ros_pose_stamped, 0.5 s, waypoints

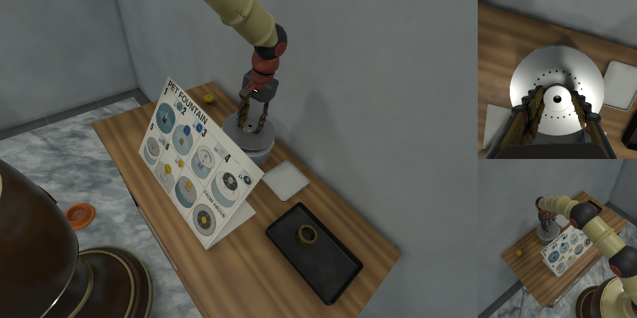R 729 -288 142, -1 0 -100, 0 -100 0, 49. Base. Camera 190 -510 687, 56 25 -79, 54 -83 12
pose: {position: {x: 0.7292, y: -0.2882, z: 0.1416}, orientation: {x: -1.000, y: -0.001, z: 0.004, w: 0.002}}
gripper: {position: 0.0495}
base: {forward: 0.0000, left: 0.0000, turn_left: 0.000}

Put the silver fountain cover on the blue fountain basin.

pose: {position: {x: 0.7286, y: -0.2879, z: 0.1137}, orientation: {x: -1.000, y: -0.001, z: 0.003, w: 0.001}}
gripper: {position: 0.0403}
